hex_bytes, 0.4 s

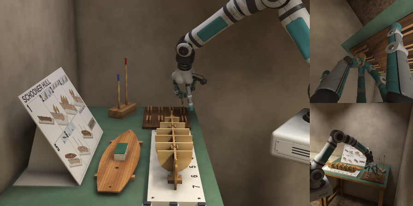R 128 415 1533, 1 91 41, -100 0 3, 3, tips 0 -8 146, 99 -32 140, 6 8 147, -6 8 146, -97 -32 142. Base. Camera 517, 0 28 96, 100 -1 0

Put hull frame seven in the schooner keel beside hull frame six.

A2081C4BA7317FD63CFFF80080080080080080080080080080080080083D817826800800800
